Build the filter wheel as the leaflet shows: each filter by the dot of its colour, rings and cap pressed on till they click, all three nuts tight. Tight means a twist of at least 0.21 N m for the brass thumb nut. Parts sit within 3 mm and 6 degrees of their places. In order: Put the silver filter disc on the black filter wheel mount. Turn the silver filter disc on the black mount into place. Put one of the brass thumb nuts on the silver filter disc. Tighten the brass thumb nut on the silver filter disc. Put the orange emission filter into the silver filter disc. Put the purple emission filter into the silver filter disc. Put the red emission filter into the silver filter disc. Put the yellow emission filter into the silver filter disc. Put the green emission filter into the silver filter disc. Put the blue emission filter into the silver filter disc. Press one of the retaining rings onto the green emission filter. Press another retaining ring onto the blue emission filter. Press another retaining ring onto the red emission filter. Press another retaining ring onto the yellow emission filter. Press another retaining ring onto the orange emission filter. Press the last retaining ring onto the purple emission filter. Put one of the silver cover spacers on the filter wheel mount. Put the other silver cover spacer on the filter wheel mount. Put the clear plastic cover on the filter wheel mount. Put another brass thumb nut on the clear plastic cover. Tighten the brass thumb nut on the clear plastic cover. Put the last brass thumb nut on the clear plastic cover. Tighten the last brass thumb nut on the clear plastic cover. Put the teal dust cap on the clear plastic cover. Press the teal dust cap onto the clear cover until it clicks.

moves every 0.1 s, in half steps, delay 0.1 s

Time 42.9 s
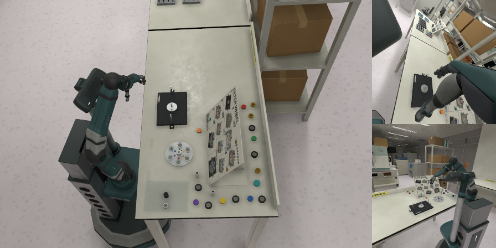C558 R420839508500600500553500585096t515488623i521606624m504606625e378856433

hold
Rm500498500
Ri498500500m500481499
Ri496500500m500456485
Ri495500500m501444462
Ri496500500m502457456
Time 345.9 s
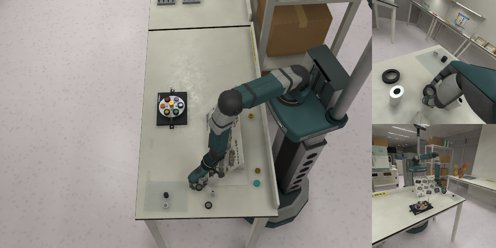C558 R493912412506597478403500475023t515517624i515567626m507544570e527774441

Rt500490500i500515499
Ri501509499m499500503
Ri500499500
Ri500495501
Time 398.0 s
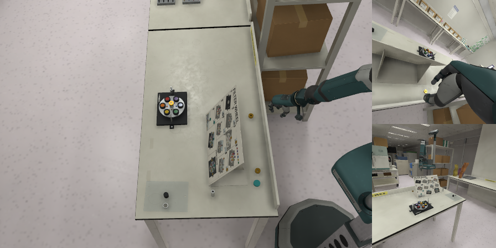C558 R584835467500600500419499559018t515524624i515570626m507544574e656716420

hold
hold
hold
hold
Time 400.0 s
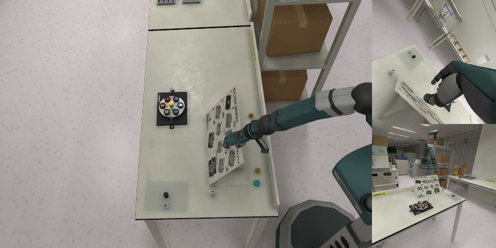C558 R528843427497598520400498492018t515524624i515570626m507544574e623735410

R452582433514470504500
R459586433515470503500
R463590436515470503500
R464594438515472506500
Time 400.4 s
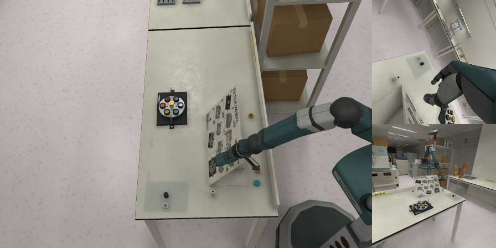C558 R519858415491596527403498474018t515524624i515570626m507544574e613745407

R468598445512476505500
R473602455511480503500
R484608470506486503500
R492604481504492503500
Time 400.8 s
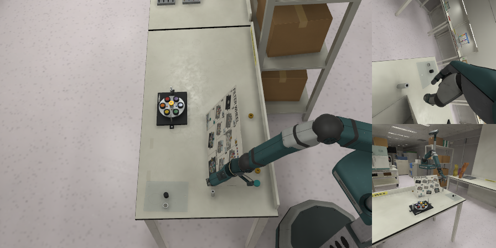C558 R512878405484593534410500457018t515524624i515570626m507544574e603762402

R498568492
hold
R502502499
R502500499
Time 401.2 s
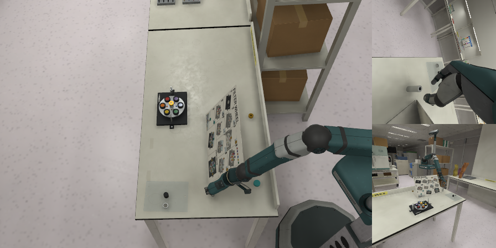C558 R510893403482592535411500454018t515524624i515570626m507544574e599774401

hold
hold
hold
hold
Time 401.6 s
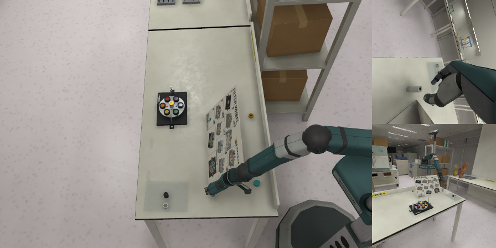C558 R510893403482592535411500454018t515524624i515570626m507544574e599774401

hold
hold
R501498502
hold
hold
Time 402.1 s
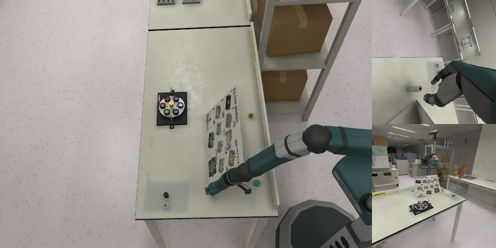C558 R511892403482592535411500454018t515524624i515570626m507544574e599774401

hold
R502524499
R504548498
R504550500
R502536499
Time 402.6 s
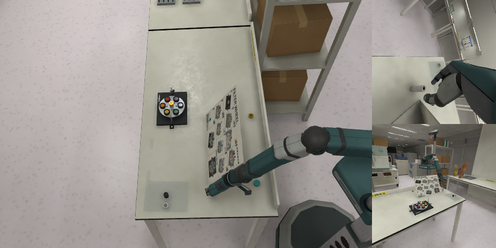C558 R511897403482592535411500454018t515524624i515570626m507544574e598778401

R502524499
R500516500
R500510500
hold
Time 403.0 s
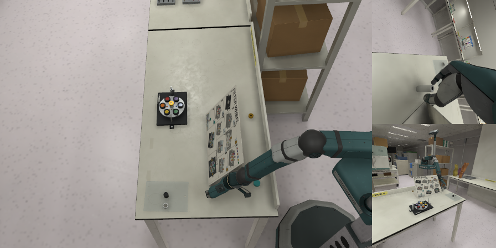C558 R511904403482592535411500454018t515524624i515570626m507544574e597783401

hold
Rt500505500i500494500
hold
Ri500494500
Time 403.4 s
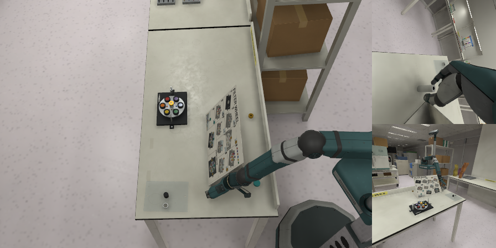C558 R511904402482592535411500454013t515527624i515566626m507544574e597783401

Rt500504500i500494500
Rt500504500i500494500
Ri500494500
Rt500504500i501493500
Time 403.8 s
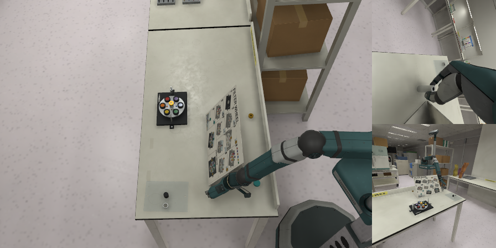C558 R511904402482592535411500454007t515531624i515561626m507544574e597783401

Rt500502500i501496499
Rt500506498i501493497m500500498
Rt501510497i502490496m500500497
Rt501511496
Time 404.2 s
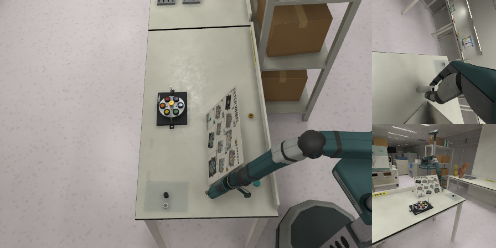C558 R511904402482592535411500454006t515531625i516558626m507544574e597783401

Rt502512497i502490497m500500497
Rm500500497
Ri501489496m500500497
Rt501510497m500500497
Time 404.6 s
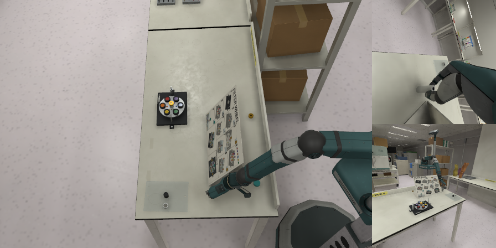C558 R511904402482592535411500454004t515532624i517559626m507544570e597783401

R499492503
R490458510500502500500m500500497
R477420521500504500500
R461406537499506498500
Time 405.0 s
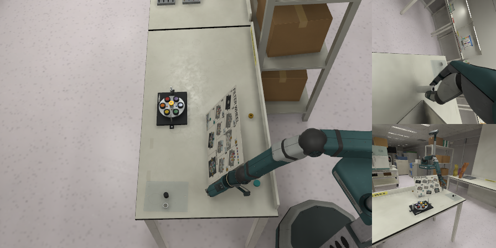C558 R509898404482592535411500455005t515531624i516558625m507544567e598781401

R450414550499508498500m500500497
R446428556499508498500
R451438556500508500500
R458448557501508502500
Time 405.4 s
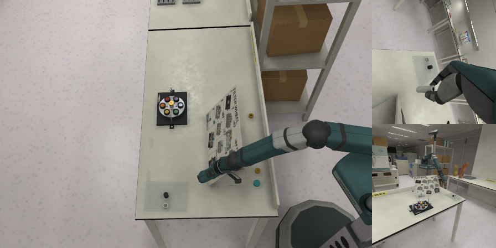C558 R500881414485592535408501460005t515531624i516558625m507544564e599774405

R465460553501508502500
R478478535
hold
R501498502
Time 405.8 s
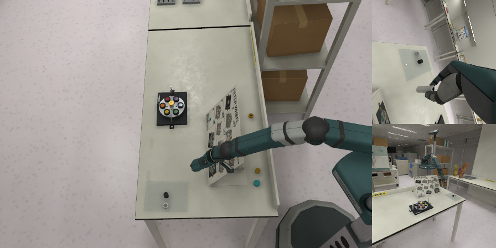C558 R493874423486592536407500464005t515531624i516558625m507544564e599775410

hold
B501500500
B508500498
B520500494
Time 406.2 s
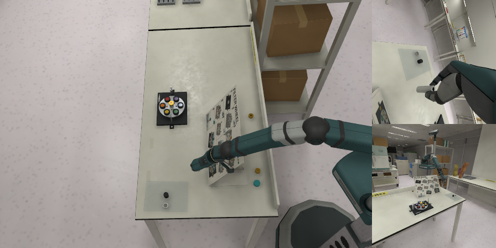C558 R494874423486592536407500464005t515531624i516558625m507544564e600775410

B534500490
R498502508 B547499487
B556499485
B561499484
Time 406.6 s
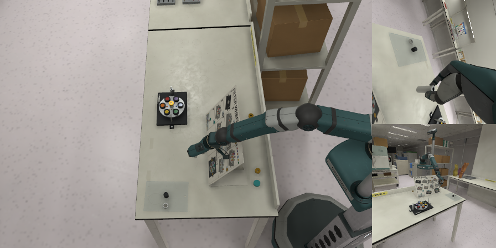C558 R490874445487592537406500467005t515531624i516558625m507544564e596775424

B562499484
B559499484
B552499486
B543500488
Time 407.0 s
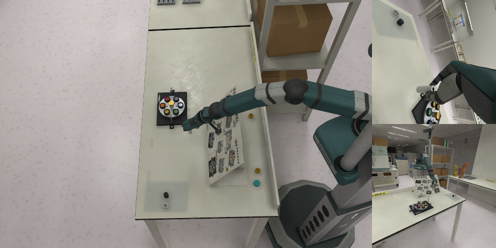C558 R484874478489592537404500472005t515531624i516558625m507544564e589775452

Rt502511497i501490497m500501499 B530500492
B515500496
B505500501
B504500510
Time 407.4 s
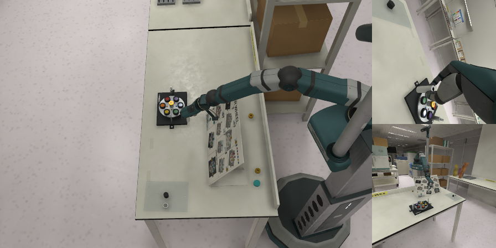C558 R482875492490592537404500473005t515532624i516558626m507545563e586775467

B509500521
R499502503 B515500531
B520501541
R499500498 B524501550
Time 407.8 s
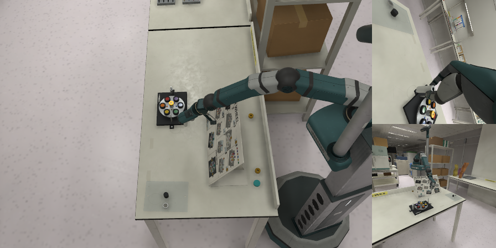C558 R478874483487592537406500467005t515532624i516558626m507545563e584775466

R500498496 B527501558
B530502564
B533502572
B536503576
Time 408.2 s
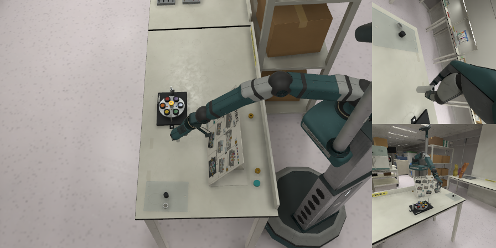C558 R467874455480592533414500449005t516532624i516558626m507545563e574775460

R499500498 B538503579
B539503581
B540503582
B540503583
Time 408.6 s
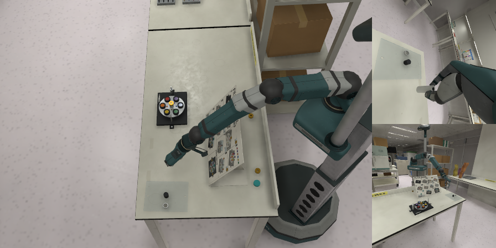C558 R462874421472592528429500430005t516532624i516558626m507545563e564775451

B539503582
B538503580
B536503576
B534503570
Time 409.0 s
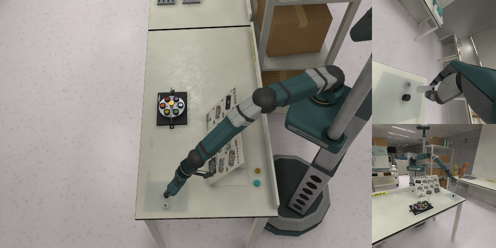C558 R465874391467592521445500416005t516532624i516558626m507545563e559775443

B532502565
B528502557
R501498502 B524502550
R503498501 B520501542
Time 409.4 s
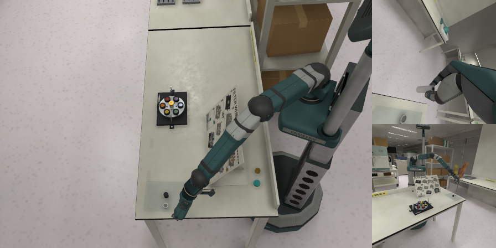C558 R473874363464592514463500407005t516532624i516558626m507545563e554775432

R501498502 B516501532
B511501522
B506501513
R501500502
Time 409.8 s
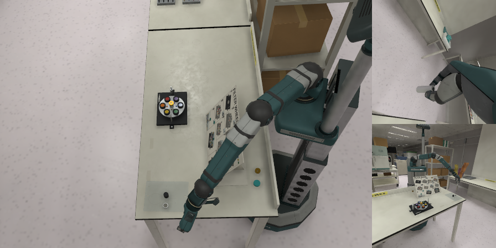C558 R476874355463592512469500405005t516532624i516558626m507545563e553775429

hold
hold
hold
R493502545500506500500 B500500500
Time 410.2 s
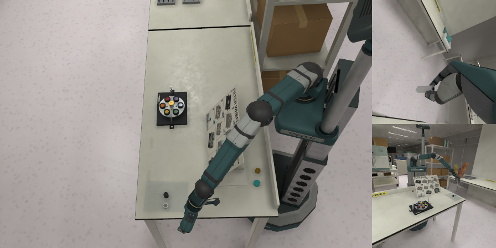C558 R476874355463592512470500405005t516532624i516558626m507545563e553775429

R488502591500512500500
R485502615500514500500
R484502613500514500500
R483504612500516500500
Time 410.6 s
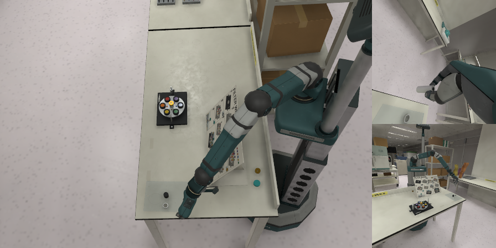C558 R475875373463592514462499407005t516532624i516558626m507545563e551767434

R481504612502516499500
R481504615502516499500
R481504615500518500500
R481504615500518500500
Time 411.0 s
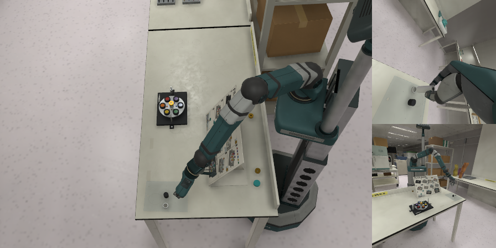C558 R472876396465592518452499412005t516532624i516558626m507545563e548759444

R482504614502518499500
R481504615502518499500
R481502615500520500500
R481502615500520500500
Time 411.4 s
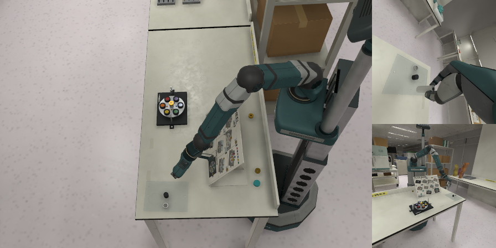C558 R468877422469592523439499421005t516532624i516558626m507545563e544754456

R482504614502520499500
R482504614502520499500
R481504615500522500500
R482504617500522500500
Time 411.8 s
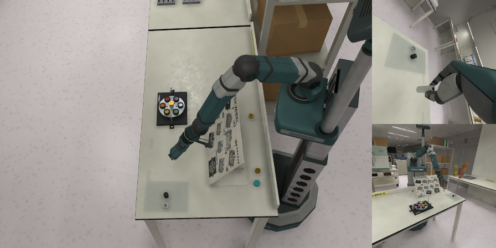C558 R466877443472592527429500429005t516532624i516558626m507545563e542752464

R482502617500522500500
R483502616500522500500
R482504614500520500500
R481504615502520499500
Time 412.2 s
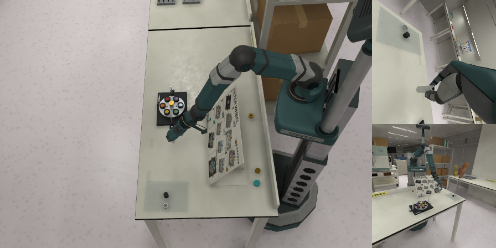C558 R463878466477592531419499442005t516532624i516558626m507545563e540751475

R482504617502520499500
R483504616500522500500
R485502615500522500500
R483502616501520502500
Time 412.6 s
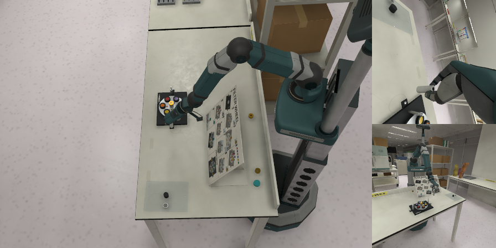C558 R460879493483592535410500457005t516532624i516558626m507545563e538753489

R484502609501518502500
R491502571500512500500
hold
hold
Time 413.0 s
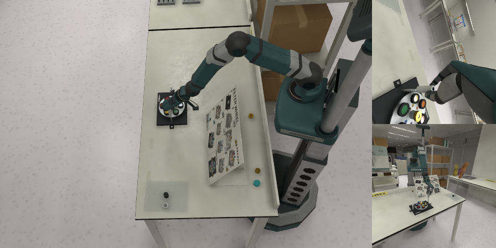C558 R458880508486592536406500465005t516532624i516558626m507545563e537755496

hold
hold
hold
hold
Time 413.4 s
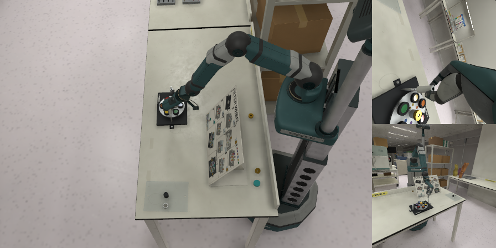C558 R458880508486592536406500465005t516532624i516558626m507545563e537755496

hold
hold
hold
R500506500
R500510500
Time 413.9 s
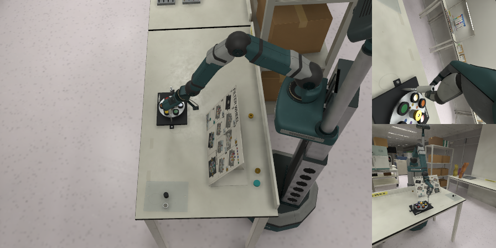C558 R458880508486592536406500465005t516532624i516558626m507545563e537755496

R500512500
R500510500
R501508497
R500504496
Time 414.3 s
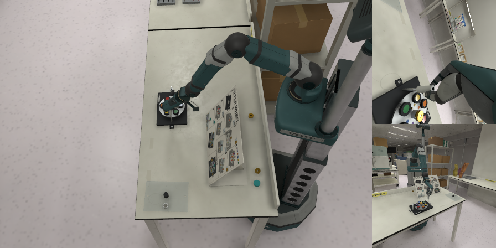C558 R458882508486592536406500465005t516532624i516558626m507545563e536756496

R502502499
R504502503
R503502505
R498500505
